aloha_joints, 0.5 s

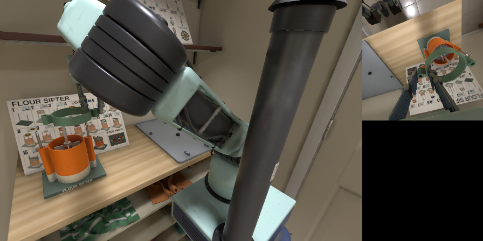R joints -100 56 -107 101 54 77 -4, 455 253 281, 34 -4 -94, 9 100 -1, 30. Torso joints 346. Base. Camera -167 374 499, 70 -59 -40, -63 -78 6
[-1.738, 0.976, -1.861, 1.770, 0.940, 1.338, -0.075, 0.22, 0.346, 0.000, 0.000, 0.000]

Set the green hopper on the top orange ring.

[-1.671, 0.975, -1.779, 1.677, 0.981, 1.300, -0.100, 0.00, 0.346, 0.000, 0.000, 0.000]
